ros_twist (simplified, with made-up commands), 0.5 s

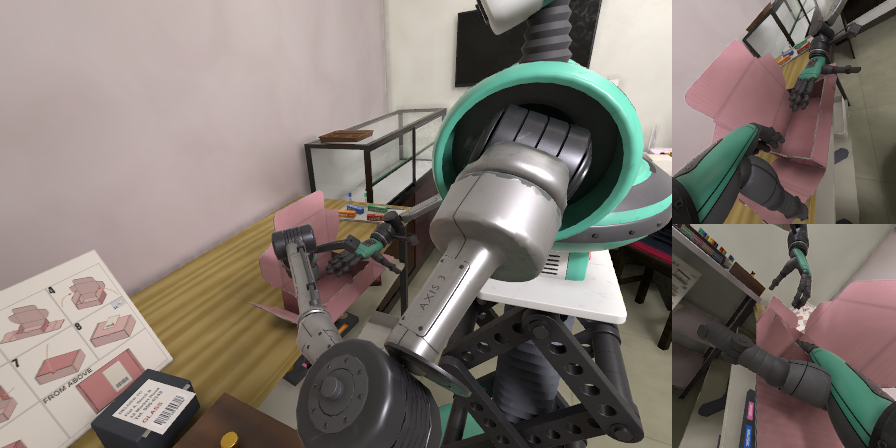R 424 -105 -9, 19 46 -87, 30 81 50, 96, tips 123 19 43, 26 141 101, 4 153 102, -17 145 98, -39 121 87. L 407 136 120, 7 -2 -100, -57 82 -5, 91, tips 15 6 125, 21 -100 125, 4 -100 126, -13 -100 122, -27 -99 105. Base. Camera 12 623 563, 49 -77 -41, -86 -49 -10

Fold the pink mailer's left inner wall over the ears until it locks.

right_twist: {linear: {x: 0.002, y: 0.001, z: 0.001}, angular: {x: 0.00, y: 0.00, z: 0.00}}
right_gripper: {position: 0.096}
right_thumb: {thumb_x: 0.000, thumb_y: 0.000, thumb_z: 0.000}
right_index: {index_x: 0.004, index_y: 0.010, index_z: -0.017}
right_middle: {middle_x: 0.000, middle_y: 0.000, middle_z: 0.000}
right_ring: {ring_x: 0.000, ring_y: 0.000, ring_z: 0.000}
right_little: {little_x: 0.010, little_y: 0.012, little_z: -0.012}
left_twist: {linear: {x: 0.018, y: 0.162, z: 0.018}, angular: {x: -0.38, y: -0.36, z: -0.74}}
left_gripper: {position: 0.091}
left_thumb: {thumb_x: 0.000, thumb_y: 0.000, thumb_z: 0.000}
left_index: {index_x: 0.000, index_y: 0.000, index_z: 0.000}
left_middle: {middle_x: 0.000, middle_y: 0.000, middle_z: 0.000}
left_ring: {ring_x: 0.000, ring_y: 0.000, ring_z: 0.000}
left_little: {little_x: 0.000, little_y: 0.000, little_z: 0.000}
cmd_vel: {linear: {x: 0.000, y: 0.000}, angular: {z: 0.000}}
